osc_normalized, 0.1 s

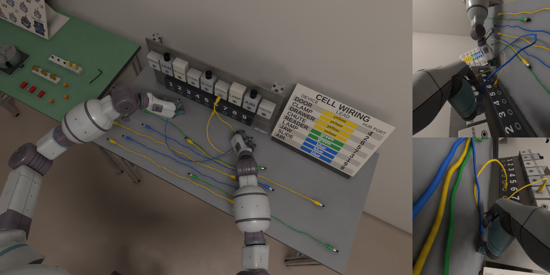R 977 -180 7, 75 -25 -61, 37 93 7, 6, tips 23 39 133, 26 77 135, 9 54 93. L 886 154 226, 78 -2 -62, 3 100 1, 1, tips 25 -43 133, 27 -73 136, 9 -56 79. Base. Camera 365 -266 1279, 37 20 -91, 46 -89 0

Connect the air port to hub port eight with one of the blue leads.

[0.000, 0.000, 0.000, 0.000, 0.000, 0.000, 1.00, 0.000, 0.006, 0.000, 0.000, -0.006, 0.000, 0.000, 0.000, 0.000, 0.000, 0.000, 0.000, 0.000, 0.000, 0.000, 1.00, 0.000, 0.000, 0.000, 0.000, 0.000, 0.000, 0.000, 0.000, 0.000, 0.000, 0.000, 0.000]
